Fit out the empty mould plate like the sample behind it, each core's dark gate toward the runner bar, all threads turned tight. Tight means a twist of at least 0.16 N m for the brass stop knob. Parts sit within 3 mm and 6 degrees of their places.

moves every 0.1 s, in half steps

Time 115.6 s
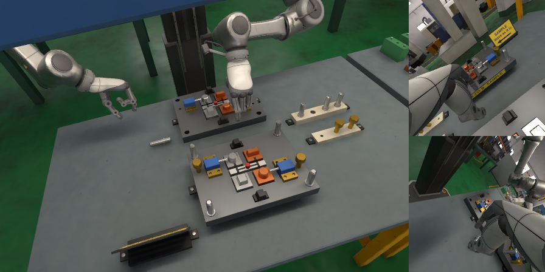C547 R420630404516597480578500563021t514525634i517576636m507547580r489543572e345516423 L512630396496600498487501599030t513481633i516417635m507453580r489457571e577597478

R517520490487466488500e513534483 L611480497501508498500
R517520490487468486500 L611482499501510498500t500499501i500501500
R517522490487468486500 L611486499500510500500
R515522490489468486500 L609496498500510500500e572450538
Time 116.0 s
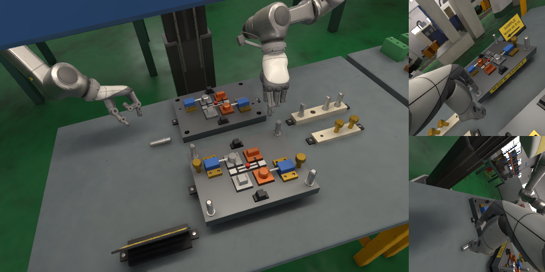C547 R424635401532592477559500581021t514525634i517576636m507547580r489543572e347524420 L536626395497600499494501600029t513480634i516418636m507453580r489457571e595587487

R516520488490468485500 L609508496501510498500e564450537
R518520489490466485500 L611516497501510498500e553454538
R517520486492466485500 L611520497499508498500e545454538
R516522488494468484500 L609522498499508498500e539456532
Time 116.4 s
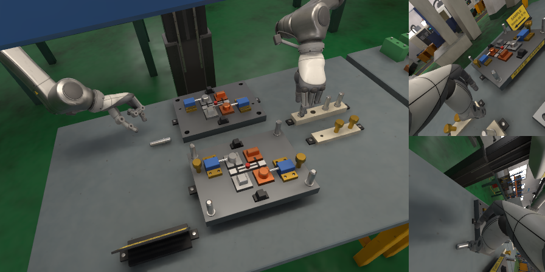C547 R428639398548586482536500593021t514525634i517576636m507547580r489543572e351532416 L560630394499600500501500600028t514480634i516418636m507453580r489457571e608576496

R516522488494468484500 L609522498500510500500
R516522488494468484500 L608522500500510500500
R517522486495468482500 L609520498501508498500
R517522486497468482500 L602520499501508498500
